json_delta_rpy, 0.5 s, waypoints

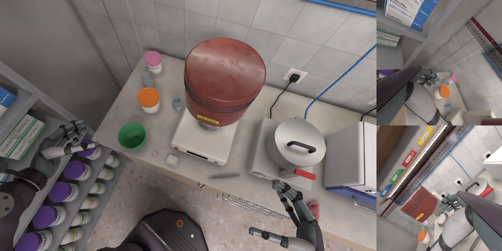R 485 -28 358, -3 99 -15, 100 1 -9, 114, tips 15 -24 137, 21 109 141, 4 109 141, -13 110 136, -28 111 118. L 315 471 339, 95 -17 -27, -6 -92 38, 114, tips 15 24 137, 21 -109 141, 4 -109 141, -13 -110 136, -28 -111 118. Camera 369 135 828, 30 24 -92, 65 -76 1

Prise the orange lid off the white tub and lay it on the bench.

{"right": {"position": {"x": 0.3, "y": 1.3, "z": 0.4}}, "left": {"position": {"x": 128.7, "y": 99.9, "z": -130.4}, "rotation": {"roll": 19.2, "pitch": 16.9, "yaw": -7.5}}}
